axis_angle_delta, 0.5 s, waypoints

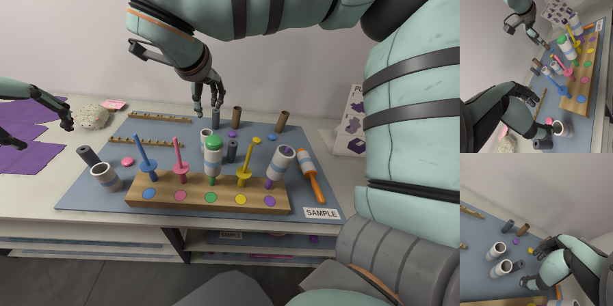R 487 -178 1096, 1 -1 -100, 47 -88 2, 45, tips 13 11 105, 18 68 106, 3 68 105. L 491 118 1106, 0 1 -100, -48 88 1, 48, tips 13 -9 104, 18 -70 105, 3 -70 105. Base. Head -29 37. Camera 172 -42 1304, 56 -39 -73, -48 -87 10

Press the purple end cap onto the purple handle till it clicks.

right position: 10.7 -14.2 -8.0; rotation: 0.03 0.00 -1.00 21.3; gripper: 4.9; thumb: 0.0 -0.2 0.0; index: 0.0 0.2 0.0; middle: 0.0 0.2 0.0
left position: 0.0 -0.1 0.0; gripper: 4.9; thumb: 0.0 0.0 0.0; index: 0.0 0.0 0.0; middle: 0.0 -0.1 0.0
base: 0.0 0.0 0.0
